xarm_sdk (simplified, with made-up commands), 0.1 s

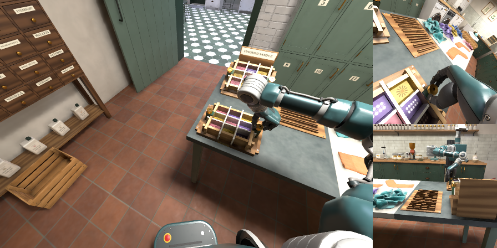R 457 -363 90, -1 -1 -100, -18 -98 1, 24, tips 15 27 124, 24 65 125, 6 66 125, -10 43 56, -22 42 51. Base. Camera 129 -13 555, 62 -6 -78, -10 -99 0
arm.set_servo_cartesian([456.8, -362.6, 89.9, 179.6, 0.6, -10.2])
arm.set_gripper_position(214)
arm.move_thumb(14.8, 26.6, 124.4)
arm.move_index(24.3, 65.2, 125.5)
arm.move_middle(5.8, 66.3, 125.4)
arm.move_ring(-9.7, 42.6, 55.8)
arm.move_little(-22.1, 41.9, 50.7)
base.move(0.0, 0.0, 0.0)

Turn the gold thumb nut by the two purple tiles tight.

arm.set_servo_cartesian([456.0, -362.2, 90.2, 179.6, 0.7, -1.2])
arm.set_gripper_position(237)
arm.move_thumb(14.9, 25.1, 124.3)
arm.move_index(24.3, 66.2, 125.5)
arm.move_middle(5.8, 68.3, 125.5)
arm.move_ring(-9.9, 42.1, 56.0)
arm.move_little(-21.7, 41.5, 50.6)
